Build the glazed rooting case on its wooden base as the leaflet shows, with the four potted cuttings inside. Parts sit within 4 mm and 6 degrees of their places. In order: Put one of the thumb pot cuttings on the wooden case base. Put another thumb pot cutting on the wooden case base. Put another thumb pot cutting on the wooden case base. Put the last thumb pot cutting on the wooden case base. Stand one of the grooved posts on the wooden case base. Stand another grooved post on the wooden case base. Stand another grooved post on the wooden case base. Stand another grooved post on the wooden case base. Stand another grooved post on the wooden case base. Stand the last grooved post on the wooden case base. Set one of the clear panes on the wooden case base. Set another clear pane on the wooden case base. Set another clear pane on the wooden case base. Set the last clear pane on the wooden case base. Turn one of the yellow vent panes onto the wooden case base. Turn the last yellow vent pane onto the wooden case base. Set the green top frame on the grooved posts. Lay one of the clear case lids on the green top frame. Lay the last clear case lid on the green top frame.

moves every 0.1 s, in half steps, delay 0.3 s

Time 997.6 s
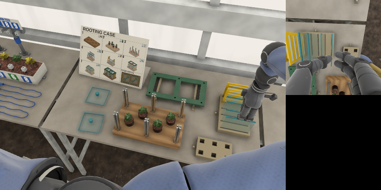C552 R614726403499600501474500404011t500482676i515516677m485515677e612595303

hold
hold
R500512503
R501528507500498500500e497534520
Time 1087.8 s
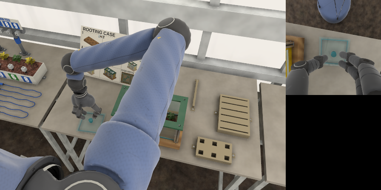C552 R427754421500600501401500514032t500472676i515527678m485527678e520618403

R500546503t500503500i500496500m500496500
R499538499t500504500
R497524497t500504500i500496500m500496500
Rt500504500i500496500m500496500
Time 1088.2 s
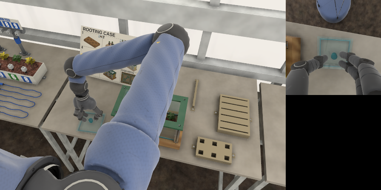C552 R428763422500600500401500515031t500473676i515526678m485526678e519625403

Rt500504500i500496500m500496500
Rt500504500i500496500m500496500
Rt500504500i500496500m500496500
Rt500504500i500496500m500496500
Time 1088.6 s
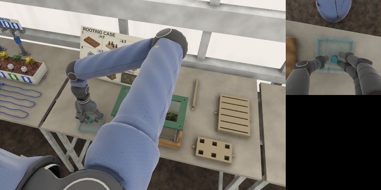C552 R428766421500600501401500515021t500478676i515521678m485521678e519627403

Rt500504500i500496500m500496500
Rt500499500i500496500m500501500
Ri500495500m500501500
R499496499t500503499i500499499m500498499
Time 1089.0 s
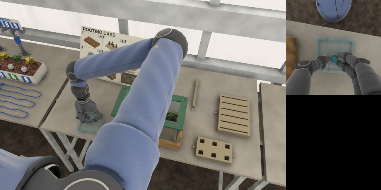C552 R428766421500600501401500515013t500482677i515516678m485518678e519627403

R499478499t500509497i500496498m500493498e501484501
R497454500t500511497m500492498e506464503
R497426500t500510497i500495498m500492498e513452502
R501406499500502500500t500510496i500493497m500491497e521438499
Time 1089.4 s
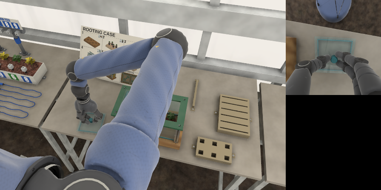C552 R428764421500600501401500515012t500482676i515515678m485518678e519626403

R506394497t500511496i500492497m500489496
R507390499t500512495i500491497m500488496
R513392496i500491497m500487495
R517394498t500513495e527426488
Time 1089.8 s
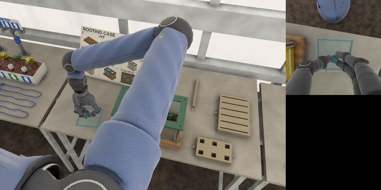C552 R429746421500600502401499516009t500484676i515514677m485518678e523613403

R526396498m500487495e536424483
R534398495e546430476
R547404494497502500500e553438469
R558414492497504500500e562434461
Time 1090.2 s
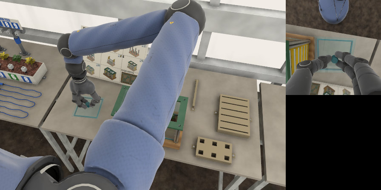C552 R433723421500600502401499516008t500485676i515513677m485518678e530597400

R574428491e558414453
R587446490500502500500e567424445
R594466488500504500500e577460441
R599486486e585490439
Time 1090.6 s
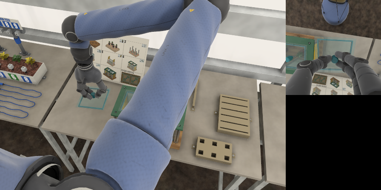C552 R446705419499600501402499517008t500485676i515513677m485518678e542580392

R604498487499504501500e587502434
R604502487e582506433
R602502486499504499500e581508431
R601504484e577508430
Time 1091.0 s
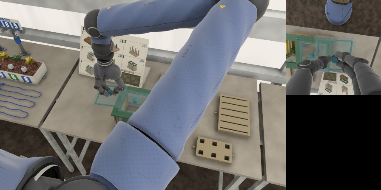C552 R468701417499600501402498520008t500485676i515513677m485518678e561575378

R601504487501504499500e571506427
R601506487500504500500e568508424
R602508486500504500500e567514423
R602512486e563518424
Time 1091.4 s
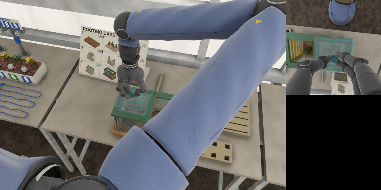C552 R491703415498600501403498522008t500485676i515513677m485518678e577576363

R598516487501504499500e554522429
R591522488e551536432
R572526489500502500500e540540446
R550530491500502500500
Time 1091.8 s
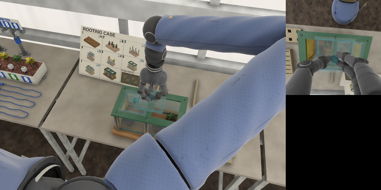C552 R513706413498600502403497525008t500485676i515513677m485518678e591579347

R524526496
R506520497
R499508499
R499500499
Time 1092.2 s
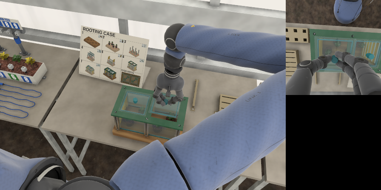C552 R526712411497600502404497526008t500485676i515513677m485518678e597585339

hold
hold
R499510496504500499500
R497520494507498502500m500486494
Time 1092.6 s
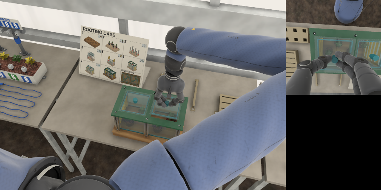C552 R526714411498600502404497526008t500485676i515513677m485518678e597586339

R497522494
R497516497503500500500
R496512498
R494508500
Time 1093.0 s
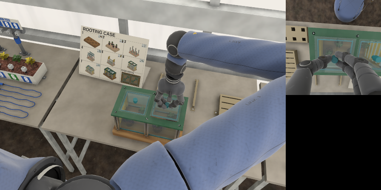C552 R526718411497600505403496525008t500484676i515513677m485517678e598589337

hold
hold
hold
R499490499
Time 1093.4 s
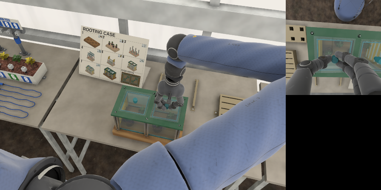C552 R526719411498600505403496526008t500485676i515513677m485518678e598590338

R497478497e502488493
R496474498
R496476498
R496484498
hold
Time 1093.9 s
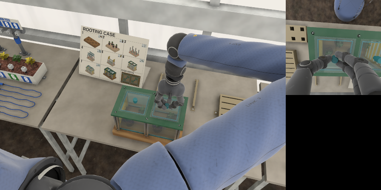C552 R526717411497600505403496526008t500485676i515513677m485518678e598588337

hold
hold
hold
R499508499499498501500
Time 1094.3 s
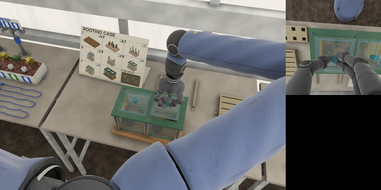C552 R526715411497600505403496526008t500485676i515513677m485518678e598587337

R497518500
R496518498
R496512498i500493498
R496508498
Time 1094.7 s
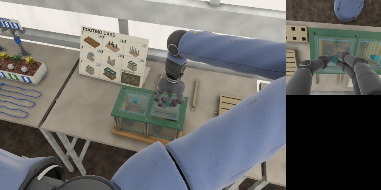C552 R526716411497600505403496525008t500485676i515513677m485518678e598588337

R497506497
R499502499
hold
hold
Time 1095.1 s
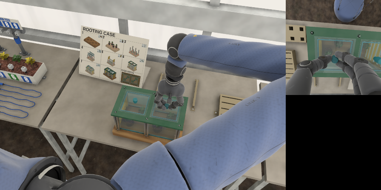C552 R526720411497600504403496525008t500485676i515513678m485518678e598590338

hold
R496498498t500506498i500497499m500492498
Rt500499500i500499500m500499500
Rt500499500i500502500m500502500
Rt500497500i500503500m500503500
Rt500497500i500504500m500504500
Rt500491500i500511500m500508500
Ri500512500m500509500
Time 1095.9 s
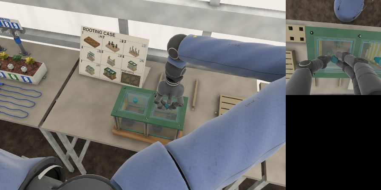C552 R526720411497600505403495525011t500483677i515514678m485519678e598590338

Ri500509500m500504500
Ri500503501m500500499
Rt500499500m500498500
hold
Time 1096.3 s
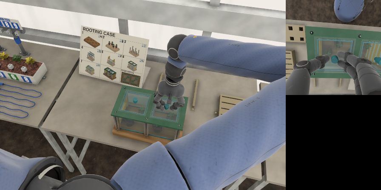C552 R526720411497600504403495525029t500475677i515524678m485527678e598590338

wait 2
R499478499
R499456499e503480489
R497430497e503462483
R494412494e502456482
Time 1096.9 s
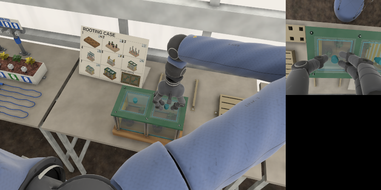C552 R526720411497600504403496525030t500473677i515525679m485526678e598590338

R492406488497500497500e500454483
R492410480494500497500t500496500i500504500m500503500e496454487
R491426479493500496500t500488500i500512500m500512500
R492440480493500496500t500485500i500515500m500514500
